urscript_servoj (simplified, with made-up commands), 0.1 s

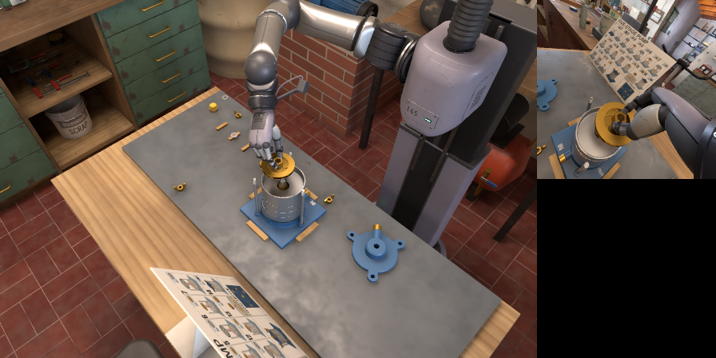R joints 110 72 80 113 -74 -53 22, 478 -134 1072, -13 35 -93, 91 41 3, 7, tips 13 25 105, 13 53 105, 6 37 54, -9 36 48. Torso joints 785. Base. Camera 883 305 1755, -41 -47 -78, -73 68 -3
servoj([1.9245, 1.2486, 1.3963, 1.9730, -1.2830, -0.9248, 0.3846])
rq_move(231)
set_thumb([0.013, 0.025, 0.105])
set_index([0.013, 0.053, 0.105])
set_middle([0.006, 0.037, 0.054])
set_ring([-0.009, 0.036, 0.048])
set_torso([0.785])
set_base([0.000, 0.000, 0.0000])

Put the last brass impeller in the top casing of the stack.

servoj([1.8743, 1.2166, 1.3829, 1.9531, -1.2165, -0.8893, 0.2521])
rq_move(255)
set_thumb([0.014, 0.033, 0.103])
set_index([0.014, 0.046, 0.103])
set_base([0.000, 0.000, 0.0001])
